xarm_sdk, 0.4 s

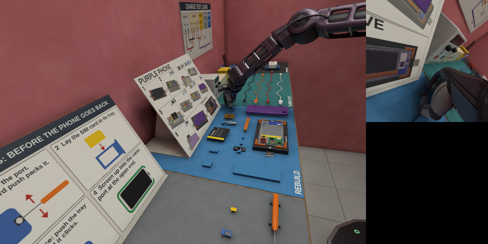R 152 -745 804, 0 0 -100, -48 -88 0, 11, tips 14 23 90, 15 56 92, 5 37 62, -8 34 55, -18 33 50. Base. Camera 828 -134 1201, -49 -75 -45, -79 60 -12
arm.set_servo_cartesian([152.5, -745.1, 804.2, -179.9, 0.2, -28.9])
arm.set_gripper_position(112)
arm.move_thumb(14.1, 23.0, 90.3)
arm.move_index(14.6, 56.0, 91.8)
arm.move_middle(5.0, 36.6, 62.3)
arm.move_ring(-8.2, 33.9, 55.4)
arm.move_little(-18.1, 33.0, 50.0)
base.move(0.0, 0.0, 0.0)

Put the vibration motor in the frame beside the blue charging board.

arm.set_servo_cartesian([153.2, -744.8, 800.9, -179.9, 0.2, -28.9])
arm.set_gripper_position(69)
arm.move_thumb(14.3, 27.4, 90.2)
arm.move_index(14.6, 51.0, 91.8)
arm.move_middle(4.7, 36.6, 62.2)
arm.move_ring(-8.2, 33.9, 55.7)
arm.move_little(-17.7, 33.1, 49.4)
